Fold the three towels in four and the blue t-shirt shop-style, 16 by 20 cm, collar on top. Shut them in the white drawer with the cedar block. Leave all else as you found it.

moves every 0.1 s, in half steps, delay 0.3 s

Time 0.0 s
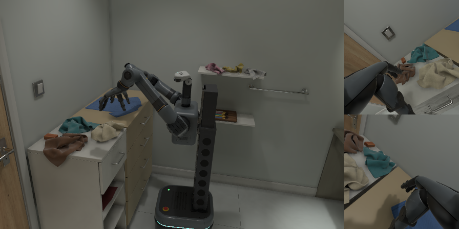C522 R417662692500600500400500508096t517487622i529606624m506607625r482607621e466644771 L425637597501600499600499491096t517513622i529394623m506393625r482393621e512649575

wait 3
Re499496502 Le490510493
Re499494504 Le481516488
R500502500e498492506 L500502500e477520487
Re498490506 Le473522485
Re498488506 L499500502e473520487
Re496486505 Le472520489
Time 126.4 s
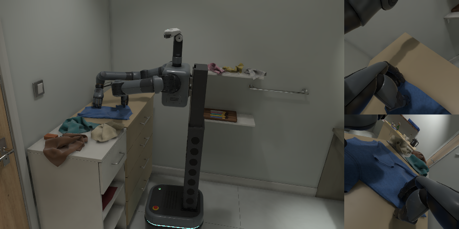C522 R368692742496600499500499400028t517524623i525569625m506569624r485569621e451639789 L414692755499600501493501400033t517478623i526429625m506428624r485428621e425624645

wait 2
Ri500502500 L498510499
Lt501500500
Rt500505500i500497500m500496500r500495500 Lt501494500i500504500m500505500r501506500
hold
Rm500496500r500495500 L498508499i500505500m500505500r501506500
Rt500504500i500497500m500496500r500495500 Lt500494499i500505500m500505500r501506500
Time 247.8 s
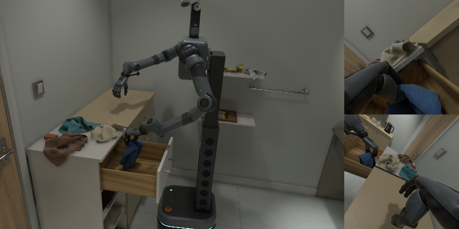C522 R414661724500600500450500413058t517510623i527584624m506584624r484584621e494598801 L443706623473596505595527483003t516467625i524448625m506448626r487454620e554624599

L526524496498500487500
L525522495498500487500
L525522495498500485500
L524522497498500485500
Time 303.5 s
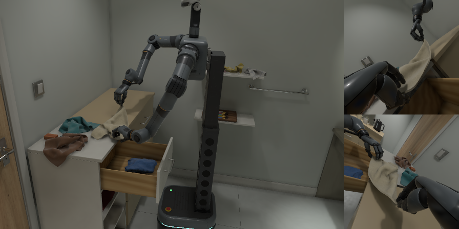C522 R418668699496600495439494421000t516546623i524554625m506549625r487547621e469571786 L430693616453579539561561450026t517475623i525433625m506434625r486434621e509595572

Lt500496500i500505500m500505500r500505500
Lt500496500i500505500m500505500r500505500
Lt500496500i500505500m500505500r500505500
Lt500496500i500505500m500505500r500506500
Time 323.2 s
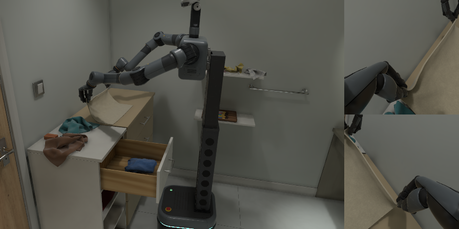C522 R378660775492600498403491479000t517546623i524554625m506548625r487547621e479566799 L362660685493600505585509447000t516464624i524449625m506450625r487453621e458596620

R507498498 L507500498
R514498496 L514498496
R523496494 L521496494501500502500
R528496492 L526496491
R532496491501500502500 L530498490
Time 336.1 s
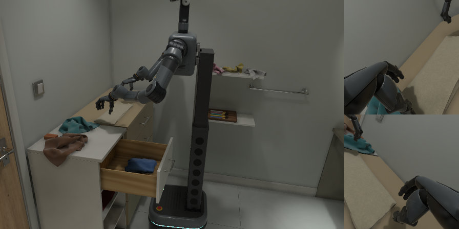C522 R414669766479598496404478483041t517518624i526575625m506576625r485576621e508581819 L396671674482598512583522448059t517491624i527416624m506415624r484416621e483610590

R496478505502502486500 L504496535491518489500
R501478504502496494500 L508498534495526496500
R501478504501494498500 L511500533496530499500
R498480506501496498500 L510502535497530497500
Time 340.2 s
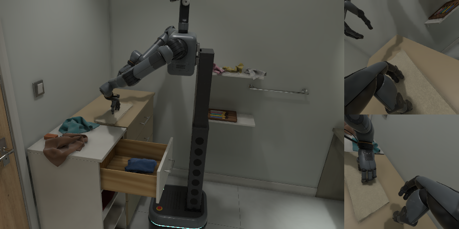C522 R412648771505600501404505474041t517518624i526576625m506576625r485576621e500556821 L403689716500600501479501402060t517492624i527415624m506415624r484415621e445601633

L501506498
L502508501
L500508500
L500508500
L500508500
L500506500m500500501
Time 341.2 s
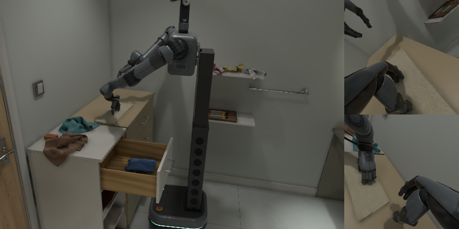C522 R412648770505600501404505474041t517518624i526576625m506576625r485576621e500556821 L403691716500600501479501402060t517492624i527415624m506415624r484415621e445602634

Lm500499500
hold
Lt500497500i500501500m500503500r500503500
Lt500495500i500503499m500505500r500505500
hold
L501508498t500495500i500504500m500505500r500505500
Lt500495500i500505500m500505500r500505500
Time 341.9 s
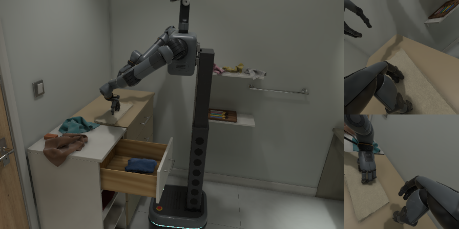C522 R412648770505600501404505474041t517518624i526576625m506576625r485576621e500556821 L403691716500600501479500402060t517492624i527416625m506416624r484416621e445602634

Lm500505500r500505500
Lt500495500i500505500m500505500r500505500
Li500505500m500505500r500505500
Lt500495500m500505500r501506500
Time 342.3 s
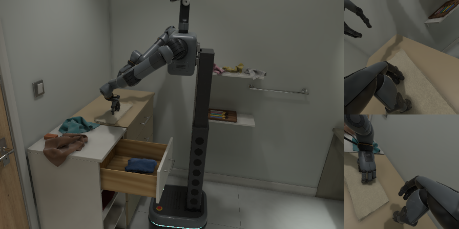C522 R412648771505600501404505474041t517518624i526576625m506576625r485576621e500556821 L403691717500600501479501402051t517488624i527420625m506421624r485423621e445602634

Lt500495500i500505500m500505500r501506500
Lt500495500i500505500m500505500r501506500
Lt501495500i500505500m500505500r501506500
Lt501494500i500505500m500505500r501506500
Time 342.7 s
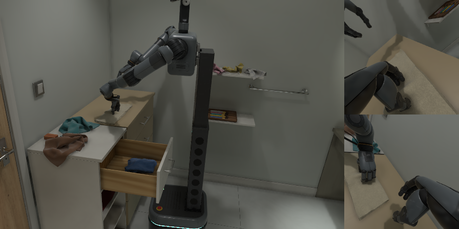C522 R412648771505600501404505474041t517518624i526576625m506576625r485576621e500556821 L403691717500600501479501402043t516485624i526425625m506426624r485429621e445602634

Li500505500m500505500r501506500
Lt500494500i500505500m500505500r501506499
Lt500494500i500505500m500505500r501506499
Lt500494500i500505500m500505500r501506500
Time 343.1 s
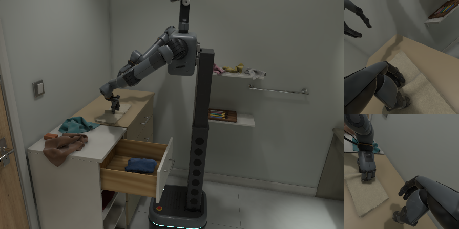C522 R412648771505600501404505474041t517518624i526576625m506576625r485576621e500556821 L403691717500600501479500402034t517481624i526430625m506432624r486436621e445602634

Lt500493500i500505500m500505500
Lt500492500i499506500m500505500r500505500
Lt501492499i499506500m500505500r501506500
Lt501496499i499506500m500505500r501506500
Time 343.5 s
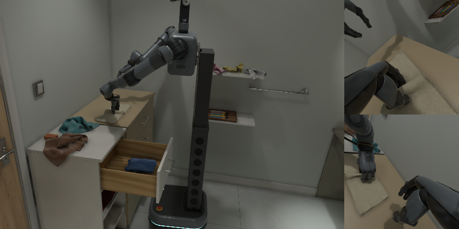C522 R412648771505600501404505474041t517518624i526576625m506576625r485576621e500556821 L403691717500600500479500402025t516477624i525435625m506437625r487443621e445602634

Li499507499m500506499r500506500
Li499508499m500506499
Li499508499m500506499
L499508496i500502499m500505500
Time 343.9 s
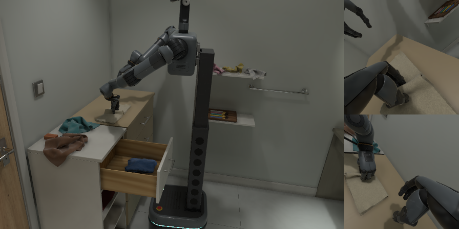C522 R412648771505600501404505474041t517518624i526576625m506576625r485576621e500556821 L403691717500600500479500402018t516475624i525439626m506441625r487449622e445602634

Lm500505500
Lm500506500
Lt501495499i500503499m500502499r500500499
Lt501487498i499507498m500503498
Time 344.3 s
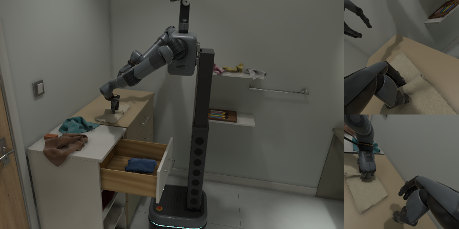C522 R412648771505600501404505474041t517518624i526576625m506576625r485576621e500556821 L403691717500600501479500402015t516476624i524443625m506446625r487452621e445602634

L499508496t502480495i499511496m500505496
Lt502475493i499512495m500507496
Li499510496
hold
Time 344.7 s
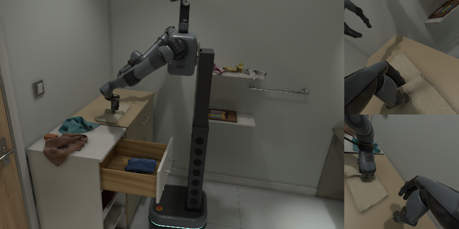C522 R412648771505600501404505474041t517518624i526576625m506576625r485576621e500556821 L403691717500600500479500402013t516475624i524444625m506447625r487452621e445602634

Lm500507497
Li499510497m500508497
L501508498t502478493
Li499510496
Lt503477493i499510496m500509497
hold
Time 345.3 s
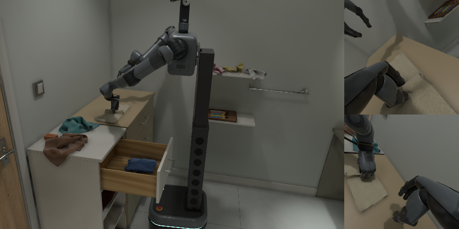C522 R412648770505600501404505474041t517518624i526576625m506576625r485576621e500556821 L403691716500600500479500402007t516471624i524447624m506447625r487452621e445602634

hold
L501508498i499511496m500509496
Lt503476493
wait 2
Lt503476492i499511495m500510495
L500506500i499512495
hold
L501508498
L501508498
hold
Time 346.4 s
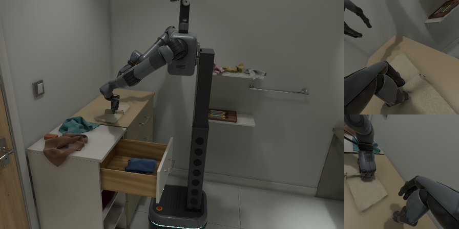C522 R412648771505600501404505474041t517518624i526576625m506576625r485576621e500556821 L403691717500600500479500402006t516471624i524449625m506448626r487452621e445602634

hold
Lt503475492
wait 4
L501500498
L501492498
L500480500
L500470500
L501464498
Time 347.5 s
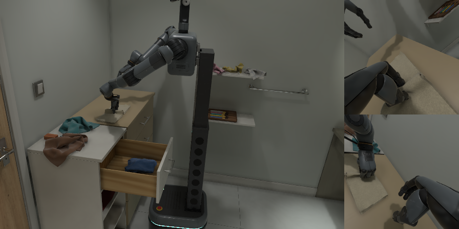C522 R412648771505600501404505474041t517518624i526576625m506576625r485576621e500556821 L403690716500600500479500402005t517470624i524449625m506448626r487452621e445602633

L502462501m500510496
L500460500
L500458500
L500460500
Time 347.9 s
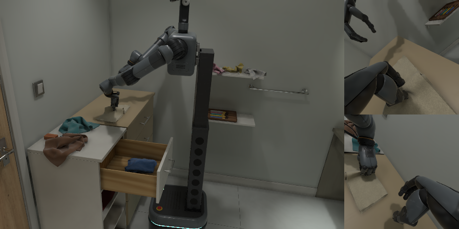C522 R412648771505600501404505474041t517518624i526576625m506576625r485576621e500556821 L402683716500600500479500402004t517469624i524449625m506449626r487452621e444599630

L500460500
L501460498e490478486
L500460500
L500460500
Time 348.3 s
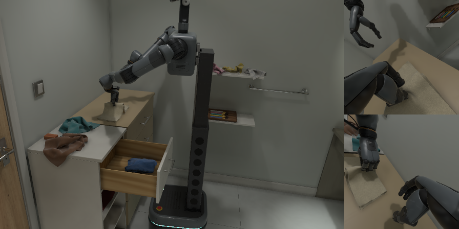C522 R412648771505600501404505474041t517518624i526576625m506576625r485576621e500556821 L402676716500600500479500402004t517469624i524449625m506449626r487452621e443596626

L500460500499498498500
L500460500
L501462498500498500500
L501462496500496500500
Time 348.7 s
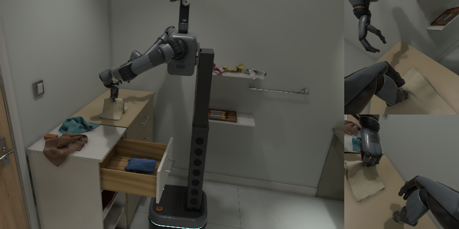C522 R412648771505600501404505474041t517518624i526576625m506576625r485576621e500556821 L402667716500600500479500402004t517469624i524449625m506449626r487452621e441592623

L503460497
L502458494500496500500
L502460494500496500500
L502462494500496500500
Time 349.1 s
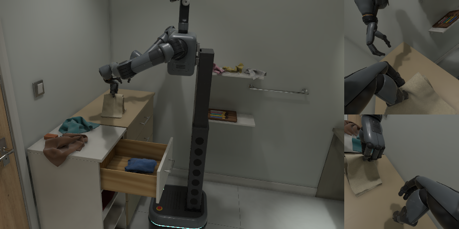C522 R412648771505600501404505474041t517518624i526576625m506576625r485576621e500556821 L403657716500600500482500402004t517469624i524449625m506449626r487452621e440588620

L504462495e496476486
L502464494500498500500
L502468494501496498500
L502478494
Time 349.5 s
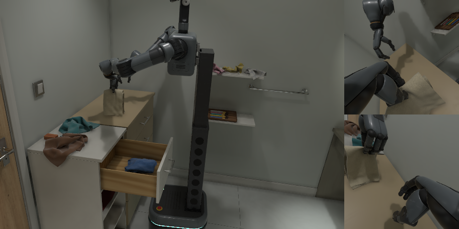C522 R412648771505600501404505474041t517518624i526576625m506576625r485576621e500556821 L403648715500600500484500401004t517469624i524449625m506449626r487452621e440585616

L503484497
L501492498
hold
L500500500
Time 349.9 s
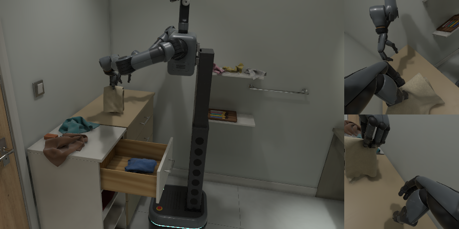C522 R412648771505600501404505474041t517518624i526576625m506576625r485576621e500556821 L403643714501600500486501401004t516469624i524449625m506449626r487452621e440581614

hold
hold
hold
hold
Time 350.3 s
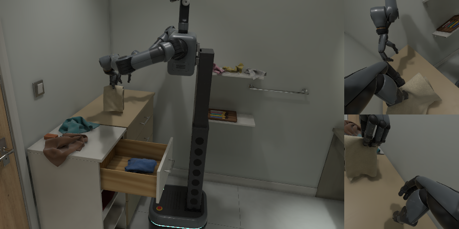C522 R412648771505600501404505474041t517518624i526576625m506576625r485576621e500556821 L403642714501600500486501401004t516469624i524449625m506449626r487452621e440580614

hold
hold
hold
hold
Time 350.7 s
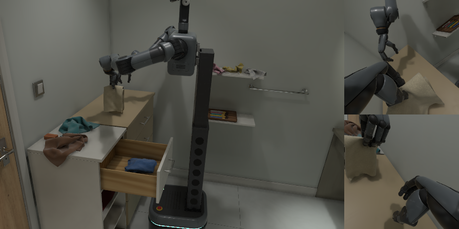C522 R412648771505600501404505474041t517518624i526576625m506576625r485576621e500556821 L403642714501600500486500401004t516469624i524449625m506449626r487452621e440580614

hold
hold
hold
hold
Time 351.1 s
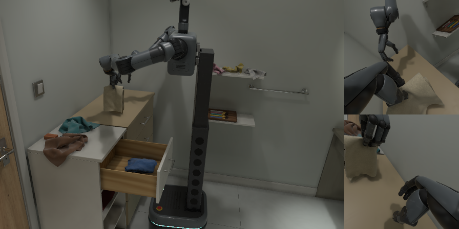C522 R412648771505600501404505474041t517518624i526576625m506576625r485576621e500556821 L403642714501600500486500401004t516469624i524449625m506449626r487452621e440580614

hold
hold
hold
hold
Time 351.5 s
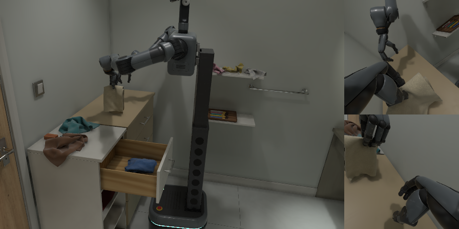C522 R412648771505600501404505474041t517518624i526576625m506576625r485576621e500556821 L403642714501600500486500401004t516469624i524449625m506449626r487452621e440580614

hold
hold
hold
hold
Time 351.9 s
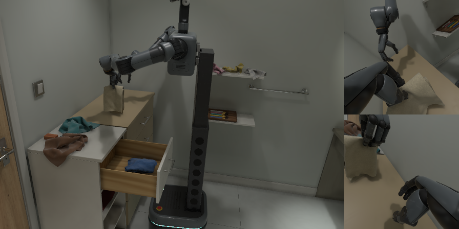C522 R412648771505600501404505474041t517518624i526576625m506576625r485576621e500556821 L403642714501600500486500401004t516469624i524449625m506449626r487452621e440580614

hold
L501494496499494502500
L502488492499488502500
L506482487500482500500
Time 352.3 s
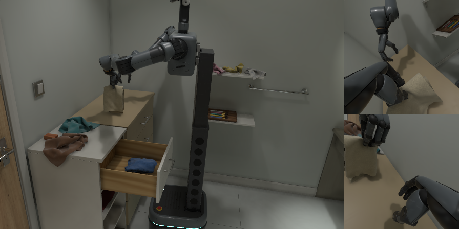C522 R412648771505600501404505474041t517518624i526576625m506576625r485576621e500556821 L403642714501600500486500401004t516469624i524449625m506449626r487452621e440580614

L506478481500478500500
L506478475500476500500t503476492i499512495
L507480471500474500500
L508484469499472502500
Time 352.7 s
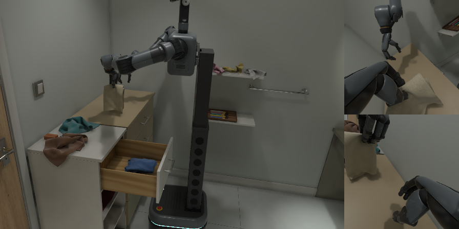C522 R412648771505600501404505474041t517518624i526576625m506576625r485576621e500556821 L404640712500600500494500400004t516469624i524449625m506449626r487452621e441579610

L507488464499474502500i499512495
L508494461498476499500
L507498456498478499500
L507500450498478499500
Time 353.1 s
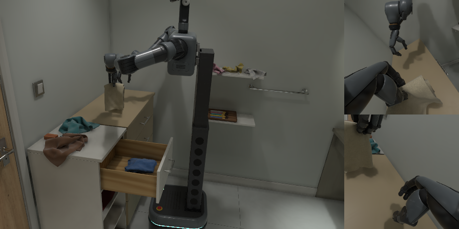C522 R412648771505600501404505474041t517518624i526576625m506576625r485576621e500556821 L405635706500600500514500401004t515469624i524449625m506449627r487452621e445577602

L507500444498480499500
L507500437499480498500e537478455
L506500433499480498500
L507498429498480499500
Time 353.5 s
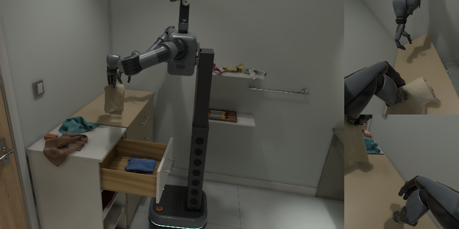C522 R412648771505600501404505474041t517518624i526576625m506576625r485576621e500556821 L407635695500600499533499406004t514469624i524450625m506449627r487452621e451576593

L508498425498480499500
L508500425498480499500
L509500423498478499500
L509500423498478499500
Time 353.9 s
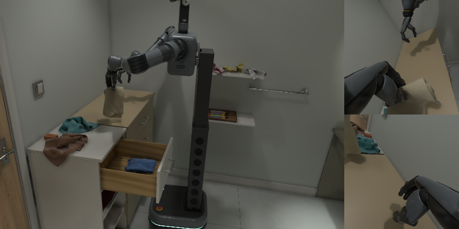C522 R412648771505600501404505474041t517518624i526576625m506576625r485576621e500556821 L408634680501600498547498412004t514469624i524450624m506449627r487452621e460571583

L511500424497480497500
L510500426497480497500
L512500428498480499500
L513500431498480499500
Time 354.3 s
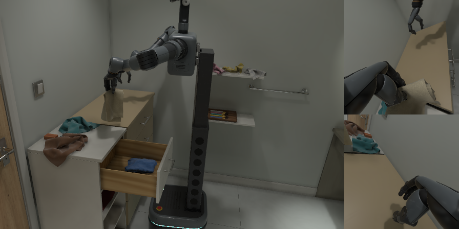C522 R412648771505600501404505474041t517518624i526576625m506576625r485576621e500556821 L411634663502600497561496421004t513469624i524450624m506448627r487452621e473564575

L513500431499482498500
L513500431497482497500
L515502431497482497500
L517504430499484496500
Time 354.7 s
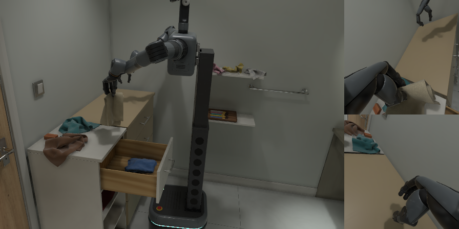C522 R412648771505600501404505474041t517518624i526576625m506576625r485576621e500556821 L413634647503600496572495431003t513469624i524451624m506448627r487452621e484554570

L517502430499484496500
L517502430497482497500
L519504431497482497500
L521506431497482497500
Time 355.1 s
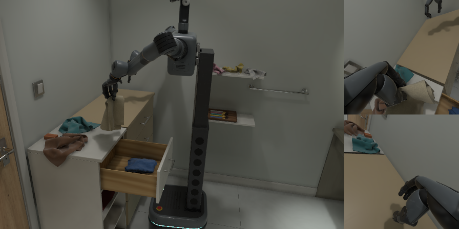C522 R412648771505600501404505474041t517518624i526576625m506576625r485576621e500556821 L417635632506600496580492441003t513469624i524451624m506448627r487452621e494543570

L522506434497484497500
L524508436497484497500
L523508438499482498500
L526508441499482496500
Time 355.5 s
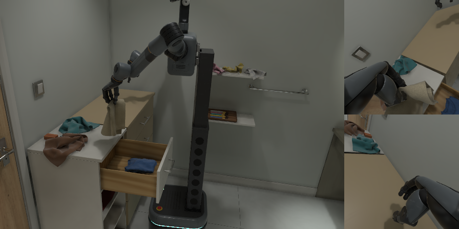C522 R412648771505600501404505474041t517518624i526576625m506576625r485576621e500556821 L421636617509599495587489452003t512469624i524451624m506448627r487452621e501533573

L527508446497484495500
L527512452497486497500
L531518455499486498500
L532528458501488498500
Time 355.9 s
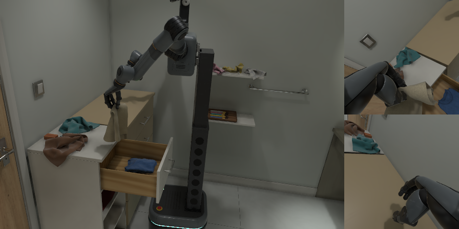C522 R412648771505600501404505474041t517518624i526576625m506576625r485576621e500556821 L427637603512599495592487463003t512469624i524451624m506448627r487452621e505527576

L534536458499488498500
L536544459499488498500
L537548461501488498500
L535548469501490498500
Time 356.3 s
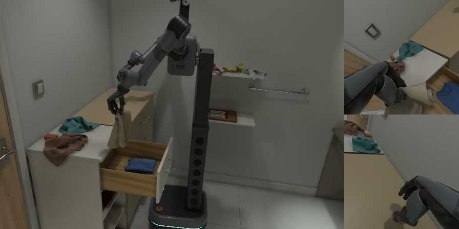C522 R412648771505600501404505474041t517518624i526576625m506576625r485576621e500556821 L434642593515599495595485473003t512469624i524451624m506448627r487452621e509525576

L530544476499492498500
L525534480498494499500
L519524487500494500500
L512512495
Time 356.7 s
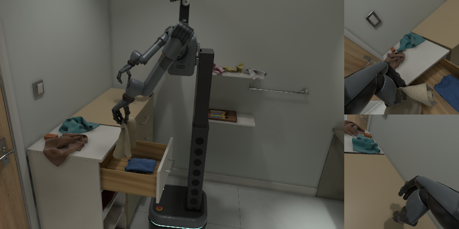C522 R412648770505600501404505474041t517518624i526576625m506576625r485576621e500556821 L441651586516599497597484480003t511469624i524452624m506448627r487452621e513532573

hold
hold
hold
hold
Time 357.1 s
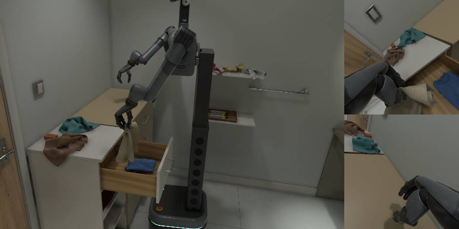C522 R412648771505600501404505474041t517518624i526576625m506576625r485576621e500556821 L445657583516599497597483484003t511469624i524452624m506448627r487452621e515536572

hold
hold
hold
hold
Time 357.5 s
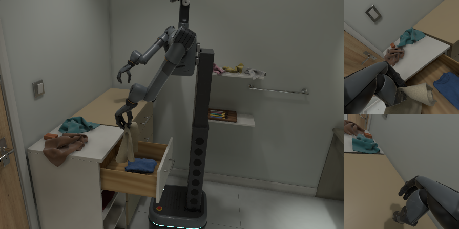C522 R412648771505600501404505474041t517518624i526576625m506576625r485576621e500556821 L445657584517599497597483484003t511469624i524452624m506448627r487452621e515536572

hold
hold
hold
hold
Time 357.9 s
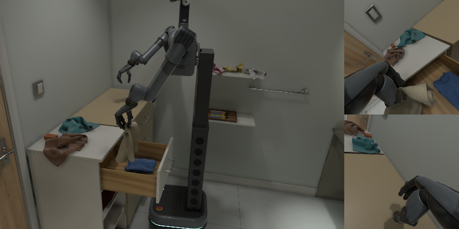C522 R412648771505600501404505474041t517518624i526576625m506576625r485576621e500556821 L445657584516599497597483484003t511469624i524452624m506448627r487452621e515536572

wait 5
L499500498497500495500
L499500498497500491500
L498504499498500485500
L496506499497500482500
L499512502496500478500
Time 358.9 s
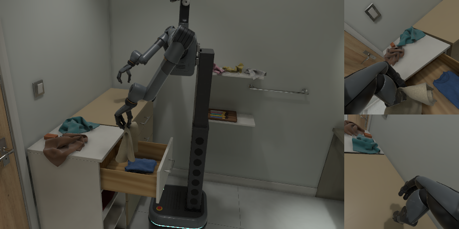C522 R412648770505600501404505474041t517518624i526576625m506576625r485576621e500556821 L445657583519598496597481484003t511469624i524452624m506448627r487452621e514536572

L501510498496500478500
L504512499496500478500
L502512499494500477500
L501514498495500475500
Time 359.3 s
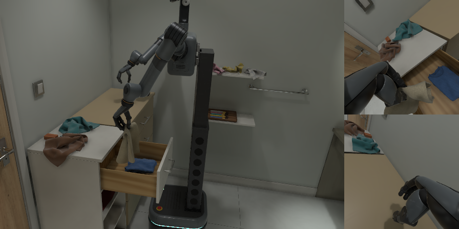C522 R412648771505600501404505474041t517518624i526576625m506576625r485576621e500556821 L445658583532594494593467484003t512469624i524452624m506448627r487452621e505533572

L501516496497500476500
L501518496496500478500
L502520499494500477500
L504522499495500475500
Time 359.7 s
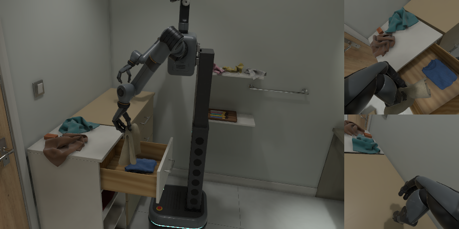C522 R412648771505600501404505474041t517518624i526576625m506576625r485576621e500556821 L446661582548587492586451485003t512470624i524452624m506449627r487452621e501538571

L507526498494500477500
L509530497494500477500e465534500
L509532497496500478500
L506530495496500480500
